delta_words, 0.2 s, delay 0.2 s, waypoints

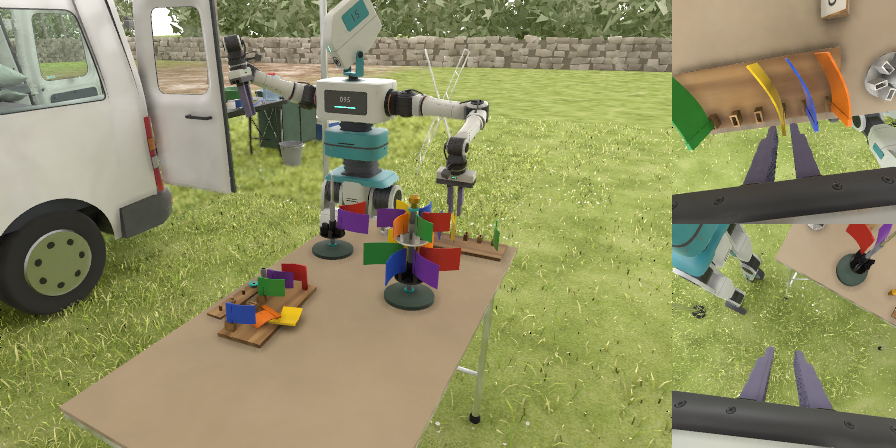R -338 310 1918, 20 98 -4, -17 0 -98, 31. L 431 631 1654, 9 98 18, -88 -1 48, 20. Base. Camera 1527, 0 38 93, 100 1 0

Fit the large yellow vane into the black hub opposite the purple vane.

R right 1 near 1 tipaway 0 L left 1 down 15 tipaway 0 B500500500
